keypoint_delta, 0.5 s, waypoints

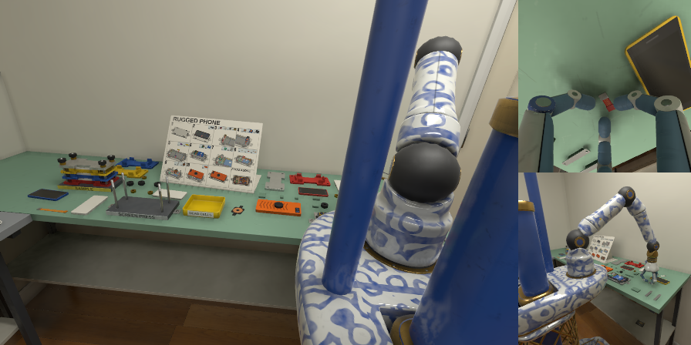R 536 494 824, 1 100 0, 97 -1 24, 28, tips 0 -22 133, 19 11 132, -19 11 133. Base. Camera 504, 2 40 92, 100 -5 0

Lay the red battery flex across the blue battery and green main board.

R499513500497501499505501502t500500501i501499500m500500500 B500500500
